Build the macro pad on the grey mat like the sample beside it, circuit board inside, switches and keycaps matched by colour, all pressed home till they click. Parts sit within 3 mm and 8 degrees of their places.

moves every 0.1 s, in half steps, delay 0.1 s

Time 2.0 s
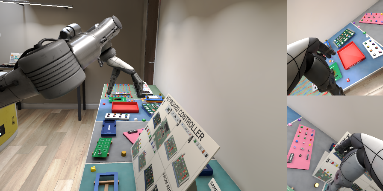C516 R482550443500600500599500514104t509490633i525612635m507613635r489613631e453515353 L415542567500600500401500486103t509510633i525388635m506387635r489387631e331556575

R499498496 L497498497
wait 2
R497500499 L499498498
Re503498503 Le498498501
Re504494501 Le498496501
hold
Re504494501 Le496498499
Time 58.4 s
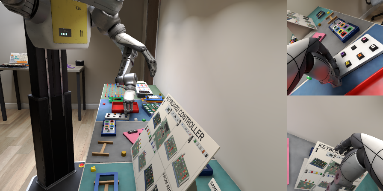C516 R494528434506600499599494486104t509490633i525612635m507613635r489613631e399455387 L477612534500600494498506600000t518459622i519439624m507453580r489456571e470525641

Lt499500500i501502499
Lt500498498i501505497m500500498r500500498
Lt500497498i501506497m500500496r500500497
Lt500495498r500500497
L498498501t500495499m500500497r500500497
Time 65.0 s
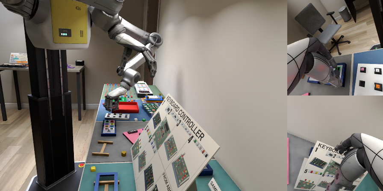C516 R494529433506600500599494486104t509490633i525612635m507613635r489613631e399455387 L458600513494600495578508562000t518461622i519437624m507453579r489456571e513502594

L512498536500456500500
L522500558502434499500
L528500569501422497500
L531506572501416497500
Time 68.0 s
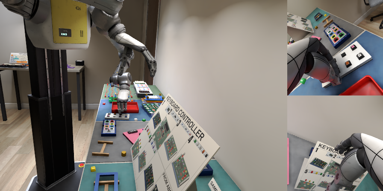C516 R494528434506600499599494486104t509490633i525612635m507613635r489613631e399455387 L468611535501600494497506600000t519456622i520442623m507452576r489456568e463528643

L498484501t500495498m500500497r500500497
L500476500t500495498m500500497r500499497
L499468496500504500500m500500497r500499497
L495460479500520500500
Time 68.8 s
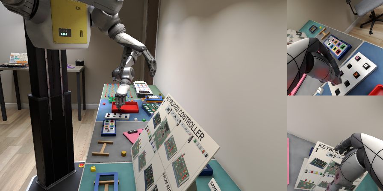C516 R494528434506600499599494486104t509490633i525612635m507613635r489613631e399455387 L466600526499600493528507596000t519456622i520442624m507452569r489455562e489517629

L489492430499576503500e646416328
L488496432499576504500e624414310
L488496432499574504500e598414296
L490502432501574502500e560440304
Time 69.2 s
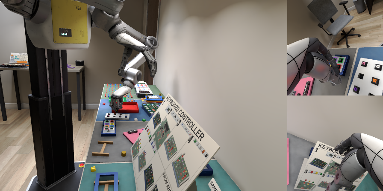C516 R494528434506600499599494486104t509490633i525612635m507613635r489613631e399454387 L464599514495600493568508573000t519456622i520442624m507452569r489455562e509505604

L490508432501572502500e523480332
L485514442501560504500
L485518456501544504500
L490514478501526502500
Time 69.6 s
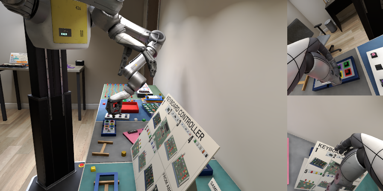C516 R494528433506600499599494486104t509490633i525612635m507613635r489613631e399454387 L462602499491599497595510529000t519456622i520442624m507452569r489455562e515501569

hold
hold
hold
L498514501
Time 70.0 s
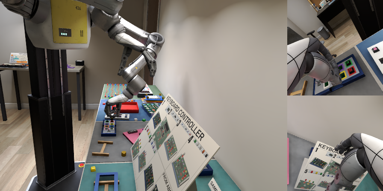C516 R494528434506600499599494486104t509490633i525612635m507613635r489613631e399454387 L461603498490599498597511522000t519456622i520442624m507452569r489455562e514503566

L496526501
L496526501
L499518503
L501512502
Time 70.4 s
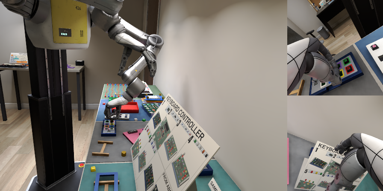C516 R494528434506600499599494486104t509490633i525612635m507613635r489613631e399454387 L461607498489599498597511522000t519456622i520442624m507452569r489455562e513506566

L501508502
L501504502
hold
L496500501
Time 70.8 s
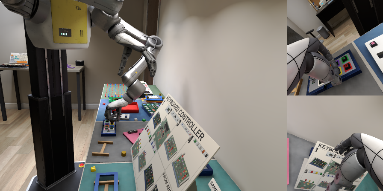C516 R494528434506600499599494486104t509490633i525612635m507613635r489613631e399454387 L461610498490599498597511522000t519456622i520442624m507452569r489455562e512508566

L494500502502500499500
L496502501509500501500
L500502500516500503500
L501508497527500504500e491504448
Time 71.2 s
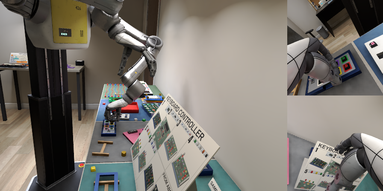C516 R494528434506600499599494486104t509490633i525612635m507613635r489613631e399454387 L461610498489599500597510522000t519456622i520442624m507452569r489455562e512508565

L501514496531502504500
L501518496522502501500
L500524500
L501522502502500499500
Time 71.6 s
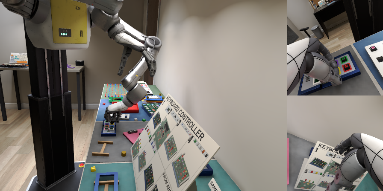C516 R494528434506600499599494486104t509490633i525612635m507613635r489613631e399454387 L461611498487598517597509523000t519457621i520442623m507452569r489455562e510508555

hold
hold
hold
L499504503t500496500i500504499m500499500r500499499
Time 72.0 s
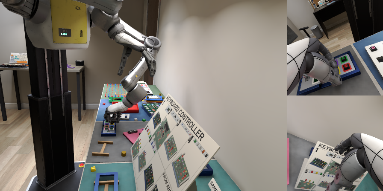C516 R494528434506600499599494486104t509490633i525612635m507613635r489613631e399455387 L461611497487597518597509523000t519456620i520441622m507452569r489455562e510509555

L499490503497500499500t500499500i500502500m500499500r500499500
L499484504489500498500t500500499i500500499m500501500r500501500
L498476507479500494500t500501499i500500499m500501500r500501501
L496472508472498493500
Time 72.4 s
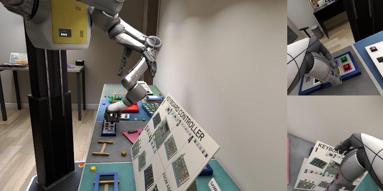C516 R494529433506600500599494486104t509490633i525612635m507613635r489613631e399455387 L461610497488598515597509523000t519457621i520441623m507452569r489454561e511508557

L497468510472496493500t500502501i500498501m500500505r500501504e520468546
L506462519482480496500t499502501i499497501m500500506r500501506
L515460531492462496500t499503501i499497501m500500508r500501506
L524472545499442498500r500501505
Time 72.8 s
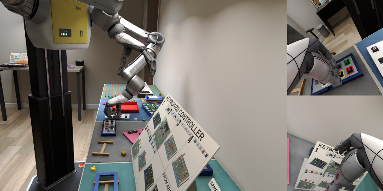C516 R494528434506600499599494486104t509490633i525612635m507613635r489613631e399455387 L462603499492600497595508531000t518459621i519439623m507453574r489456567e516498571

L526482552500430500500t500501501m499501504e495498628
L524492557500424500500t500501501i500500501m499500502r500500502e459552672
L522496560500422500500m500500502
L527502561499420498500
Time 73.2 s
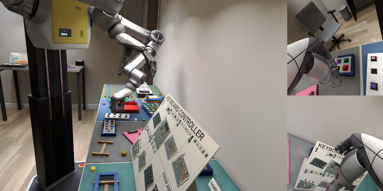C516 R494528433506600500599494486104t509490633i525612635m507613635r489613631e399454387 L467599508495600496574507567000t518460622i519438624m507454579r489457571e514501593

L531504559501420497500
L530514557501422497500
L531522553501428497500
L523530543501442497500
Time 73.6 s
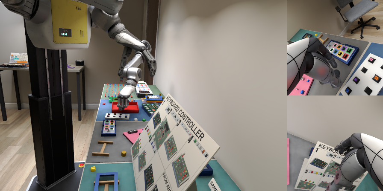C516 R494528434506600499599494486104t509490633i525612635m507613635r489613631e399455387 L473599519497600494528506596000t518461622i519438624m507454580r489456571e492517625

L515532531501460496500
L508522516501478496500
L503512508
hold
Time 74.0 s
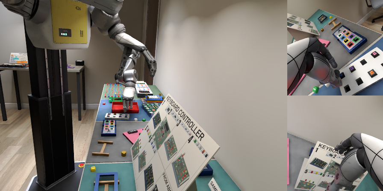C516 R494528434506600499599494486104t509490633i525612635m507613635r489613631e399455387 L477604526500600494498506600000t518461622i519438624m507454580r489456571e474527636

hold
hold
hold
L499514503500498500500
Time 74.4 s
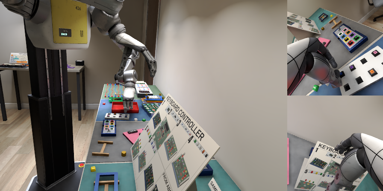C516 R494528434506600499599494486104t509490633i525612635m507613635r489613631e399455387 L477605526501600495497505600000t518461622i519438624m507454580r489456571e473527636

L499528503500496500500
L497532503500496500500
L498524501
hold
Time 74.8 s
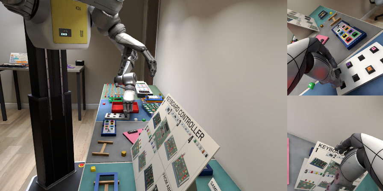C516 R494528434506600499599494486104t509490633i525612635m507613635r489613631e399455387 L477610526500600495495505600000t518461622i519438624m507454580r489456571e471530636

L497504499
hold
hold
Lt500498500i500502500
Lt501495500i501506500
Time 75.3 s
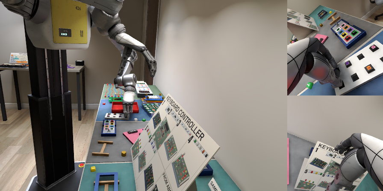C516 R494528434506600499599494486104t509490633i525612635m507613635r489613631e399455387 L477611526500600495495505600000t518461622i519438624m507454580r489456571e470531635

hold
Lt501495500i500501499
Lt500498499i500503498
Lt500495497i501507496m500500497r500500497
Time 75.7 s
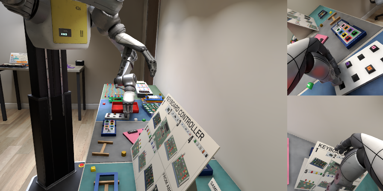C516 R494528434506600499599494486104t509490633i525612635m507613635r489613631e399455387 L477611526501600495495505600000t518457623i519440625m507453580r489456571e470531635

L498498501t500496498
L498496501t500495498m500500496r500500497
L498494501m500500497r500500497
L498490501m500500497r500500497
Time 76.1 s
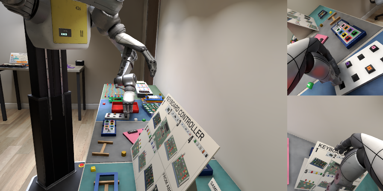C516 R494528434506600499599494486104t509490633i525612635m507613635r489613631e399455387 L477611526500600495495505600000t518457622i520442623m507453575r489456567e470531635

L498484501m500500497r500499497
L498476501
L497468497500504500500m500500497r500499497
L491458480500520500500
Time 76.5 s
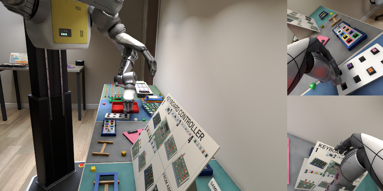C516 R494528434506600499599494486104t509490633i525612635m507613635r489613631e399455387 L477608526500600495495506600000t518457622i520442623m507453572r489455564e471530636

L485452461498540501500m500499497r500499498
L477462444498560501500
L474478435499572503500
L471488432499578503500
